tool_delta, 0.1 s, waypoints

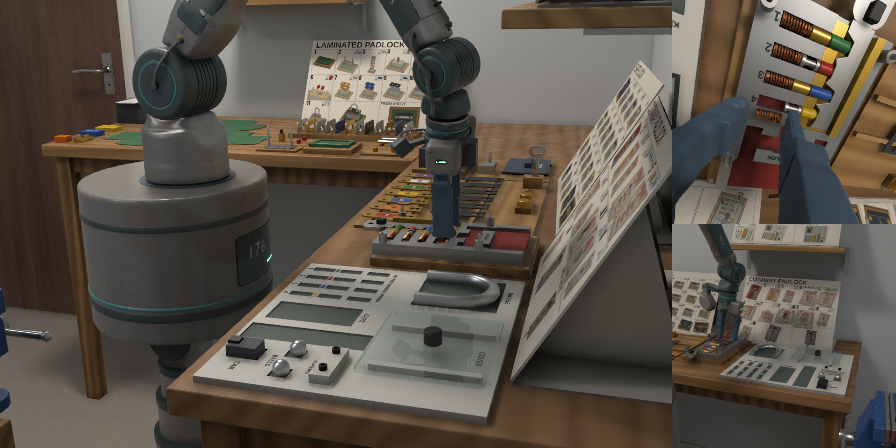R 169 357 1200, 5 98 18, 28 -19 94, 36. Base. Camera 423, -1 29 96, 100 3 0

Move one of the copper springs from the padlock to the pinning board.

R499499499500499504500 B500500500
